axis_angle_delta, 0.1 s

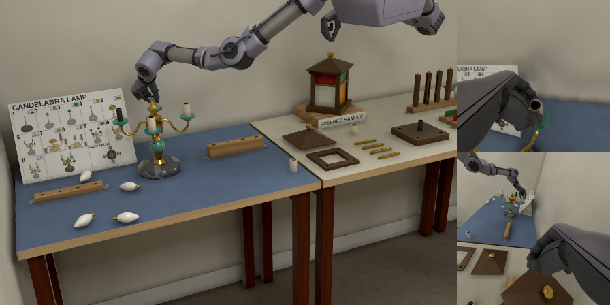R 395 -256 376, -21 25 -94, 66 75 5, 0, tips 15 41 124, 21 52 125, 5 49 125, -12 41 60, -27 39 55. L 642 481 243, 10 -43 -90, -98 -18 -2, 20, tips 14 -29 125, 22 -65 125, 5 -63 125, -12 -43 56, -28 -40 51. Base. Camera -996 1482 831, 71 -58 -40, -65 -75 -5

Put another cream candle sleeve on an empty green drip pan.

right position: 0.0 0.0 0.0; thumb: 0.1 0.4 -0.1; index: 0.0 -0.2 -0.1; middle: 0.0 0.0 -0.1; ring: 0.0 0.0 0.0; little: 0.0 0.0 0.0
left position: 0.0 0.0 0.0; rotation: 0.22 0.02 0.97 0.2; gripper: 2.1; thumb: 0.0 0.0 0.0; index: 0.0 0.0 0.0; middle: 0.0 -0.1 0.0; ring: 0.0 0.0 0.0; little: 0.0 0.0 0.0
base: 0.0 0.0 0.0
